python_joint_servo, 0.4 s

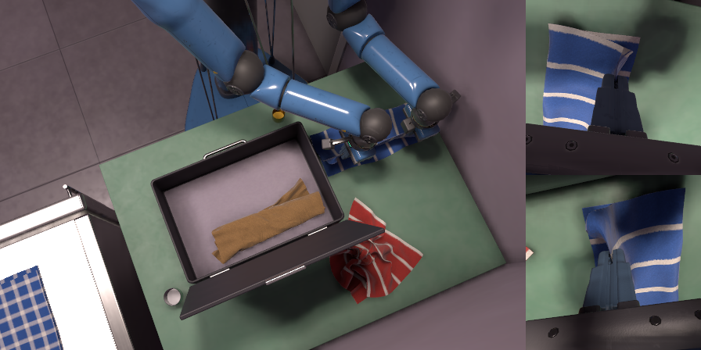R joints -46 27 68 -3 -100 -46, 430 130 74, -4 -11 -99, -100 -2 4, 3. L joints 13 3 101 -6 -105 -103, 436 321 77, -4 10 -99, 100 2 -4, 2. Torso joints 734. Base. Camera 674 -210 1339, -21 8 -97, 37 93 0
right.servo_j([-0.804, 0.464, 1.180, -0.055, -1.752, -0.796])
right.gripper.move(0.003)
left.servo_j([0.225, 0.053, 1.766, -0.110, -1.832, -1.805])
left.gripper.move(0.002)
torso.move(0.734)
base.move(0.000, 0.000, 0.000)

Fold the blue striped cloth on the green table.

right.servo_j([-0.845, 0.388, 1.349, -0.057, -1.815, -0.758])
right.gripper.move(0.000)
left.servo_j([0.242, -0.017, 1.914, -0.113, -1.888, -1.829])
left.gripper.move(0.000)
